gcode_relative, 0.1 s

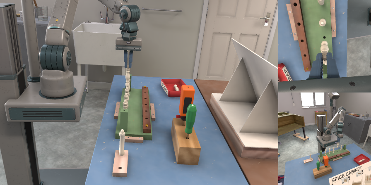R 376 3 203, 0 -1 -100, -100 9 0, 8. Base. Camera 310 -1101 563, 10 91 -41, 99 -9 5

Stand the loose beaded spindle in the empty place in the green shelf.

G91 G1 X-0.2 Y0.8 Z-5.6 A0.0 B0.0 C0.0 S0.2
